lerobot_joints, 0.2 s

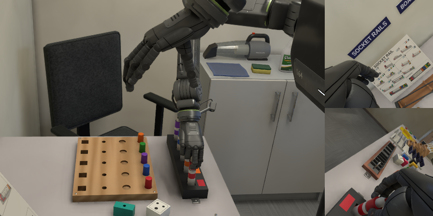R joints 93 39 -136 114 94 -14 -31, 366 -84 101, 1 -1 -100, -4 100 -1, 14, tips 12 26 104, 20 52 105, 5 53 104, -9 35 47, -18 35 43. L joints -23 132 35 106 103 -55 44, 529 266 486, 0 0 -100, -100 0 0, 81, tips 13 10 103, 18 -89 104, 3 -90 105, -11 -90 102, -24 -88 86. Torso joints 827. Base. Camera 621 836 720, -15 -89 -43, -99 13 7
{"right_j1.pos": 92.7, "right_j2.pos": 38.6, "right_j3.pos": -136.4, "right_j4.pos": 114.2, "right_j5.pos": 93.6, "right_j6.pos": -14.1, "right_j7.pos": -31.0, "right_grip.pos": 17, "right_thumb_x.pos": 12.0, "right_thumb_y.pos": 25.8, "right_thumb_z.pos": 103.7, "right_index_x.pos": 20.1, "right_index_y.pos": 51.9, "right_index_z.pos": 104.9, "right_middle_x.pos": 4.9, "right_middle_y.pos": 52.9, "right_middle_z.pos": 104.3, "right_ring_x.pos": -8.8, "right_ring_y.pos": 35.3, "right_ring_z.pos": 46.8, "right_little_x.pos": -18.3, "right_little_y.pos": 35.1, "right_little_z.pos": 42.7, "left_j1.pos": -23.1, "left_j2.pos": 132.0, "left_j3.pos": 34.7, "left_j4.pos": 106.1, "left_j5.pos": 102.8, "left_j6.pos": -54.9, "left_j7.pos": 44.4, "left_grip.pos": 100, "left_thumb_x.pos": 12.6, "left_thumb_y.pos": 10.3, "left_thumb_z.pos": 103.3, "left_index_x.pos": 17.8, "left_index_y.pos": -89.0, "left_index_z.pos": 104.3, "left_middle_x.pos": 3.4, "left_middle_y.pos": -89.5, "left_middle_z.pos": 105.2, "left_ring_x.pos": -10.6, "left_ring_y.pos": -90.1, "left_ring_z.pos": 102.1, "left_little_x.pos": -23.7, "left_little_y.pos": -87.9, "left_little_z.pos": 85.7, "t1.pos": 826.7, "forward.pos": 0.0, "left.pos": 0.0, "turn_left.pos": 0.0}

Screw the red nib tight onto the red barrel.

{"right_j1.pos": 84.6, "right_j2.pos": 45.3, "right_j3.pos": -127.0, "right_j4.pos": 118.5, "right_j5.pos": 59.9, "right_j6.pos": -20.2, "right_j7.pos": 5.4, "right_grip.pos": 0, "right_thumb_x.pos": 13.8, "right_thumb_y.pos": 35.0, "right_thumb_z.pos": 101.4, "right_index_x.pos": 19.1, "right_index_y.pos": 47.0, "right_index_z.pos": 103.7, "right_middle_x.pos": 4.8, "right_middle_y.pos": 48.3, "right_middle_z.pos": 103.3, "right_ring_x.pos": -9.0, "right_ring_y.pos": 35.5, "right_ring_z.pos": 46.6, "right_little_x.pos": -17.9, "right_little_y.pos": 35.1, "right_little_z.pos": 42.6, "left_j1.pos": -22.9, "left_j2.pos": 132.0, "left_j3.pos": 34.7, "left_j4.pos": 106.3, "left_j5.pos": 102.8, "left_j6.pos": -54.9, "left_j7.pos": 44.5, "left_grip.pos": 100, "left_thumb_x.pos": 12.6, "left_thumb_y.pos": 10.3, "left_thumb_z.pos": 103.3, "left_index_x.pos": 17.8, "left_index_y.pos": -89.0, "left_index_z.pos": 104.3, "left_middle_x.pos": 3.4, "left_middle_y.pos": -89.5, "left_middle_z.pos": 105.2, "left_ring_x.pos": -10.6, "left_ring_y.pos": -90.1, "left_ring_z.pos": 102.1, "left_little_x.pos": -23.7, "left_little_y.pos": -87.9, "left_little_z.pos": 85.7, "t1.pos": 826.7, "forward.pos": 0.1, "left.pos": 0.1, "turn_left.pos": 0.0}
